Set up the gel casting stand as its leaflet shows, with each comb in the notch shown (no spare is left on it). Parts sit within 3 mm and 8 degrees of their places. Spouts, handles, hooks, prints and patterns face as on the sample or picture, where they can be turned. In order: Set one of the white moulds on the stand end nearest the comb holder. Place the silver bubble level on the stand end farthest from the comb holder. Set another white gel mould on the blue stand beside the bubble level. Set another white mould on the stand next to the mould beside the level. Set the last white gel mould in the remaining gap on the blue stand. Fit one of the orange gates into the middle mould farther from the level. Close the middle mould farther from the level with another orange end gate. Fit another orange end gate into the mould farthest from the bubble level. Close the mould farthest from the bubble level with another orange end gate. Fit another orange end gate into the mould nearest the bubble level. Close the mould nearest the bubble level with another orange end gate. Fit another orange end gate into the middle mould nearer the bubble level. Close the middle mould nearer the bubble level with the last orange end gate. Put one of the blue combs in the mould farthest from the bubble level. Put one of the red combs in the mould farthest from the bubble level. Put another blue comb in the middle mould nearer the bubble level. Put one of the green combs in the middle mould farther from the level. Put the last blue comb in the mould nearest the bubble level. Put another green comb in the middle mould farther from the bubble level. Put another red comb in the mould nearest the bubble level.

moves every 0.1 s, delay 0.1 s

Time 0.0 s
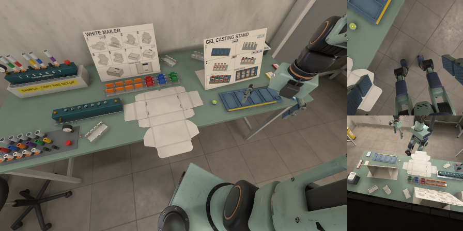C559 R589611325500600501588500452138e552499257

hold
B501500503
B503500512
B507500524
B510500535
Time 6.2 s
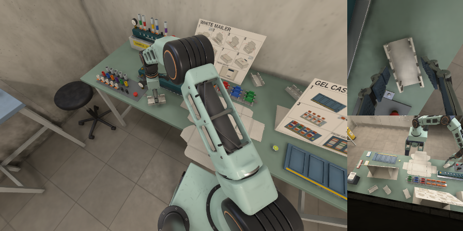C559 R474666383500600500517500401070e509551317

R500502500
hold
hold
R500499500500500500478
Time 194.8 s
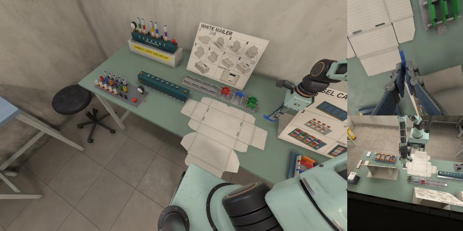C559 R628646335500600501550499586005e602525270

R528500455
R529500456
R531500457e507499471
R532500457
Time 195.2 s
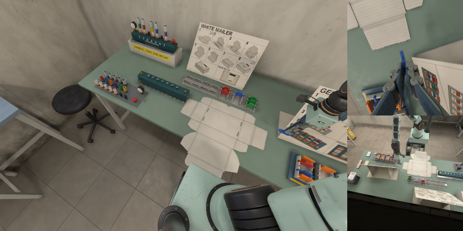C559 R641646316500600500551500586005e604522258

R533500457
R533500460
R534500460
R535501459
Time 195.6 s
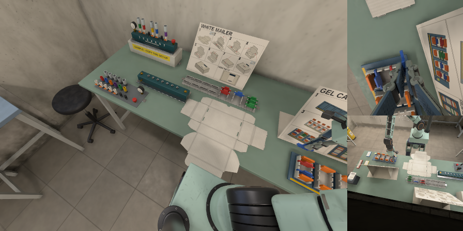C559 R655646297500600500551500586005e607524246

R535500460500501499500
R535500460
R535500460
R535501461500500500500
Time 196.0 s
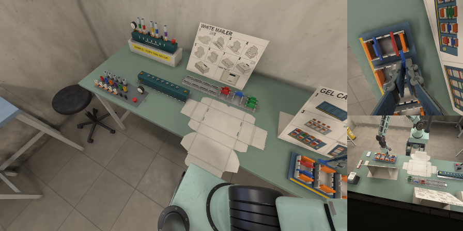C559 R670646279500600500552500586005e611527237

R535502460
R534506461
R531511464e513522483
R521517476
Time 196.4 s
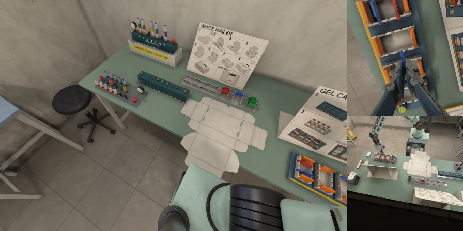C559 R687648260499600500552500586005e617537227

R509520489
R503514497
hold
hold
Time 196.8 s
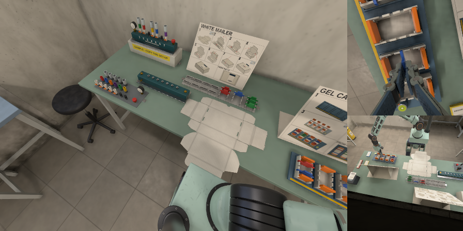C559 R689654257500600500552500586005e620541226

hold
R500504500500501500500
R500508499
R500509499
